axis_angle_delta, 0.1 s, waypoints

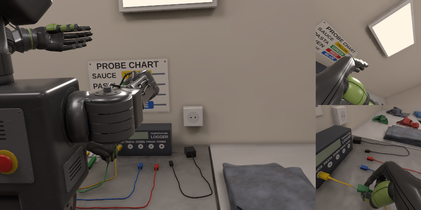R 480 -75 866, 51 0 -86, 0 -100 0, 4, tips 15 32 124, 16 58 126, 7 43 68, -10 40 61, -21 40 55. L 364 -62 1338, 5 -99 9, -100 -4 9, 96, tips 15 12 123, 21 -106 124, 4 -106 125, -13 -107 122, -28 -104 102. Base. Camera -532 -387 1325, 96 11 -25, 10 -99 -5

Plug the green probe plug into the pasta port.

right position: 6.6 -3.1 1.0; rotation: 0.24 -0.42 -0.87 0.3; gripper: 0.0; thumb: 0.1 1.2 -0.4; index: 0.2 -1.2 -0.5; middle: 0.0 0.0 -0.4; ring: 0.0 0.1 -0.4; little: 0.0 0.0 -0.3
left position: 0.0 0.0 0.0
base: 0.0 0.0 0.0
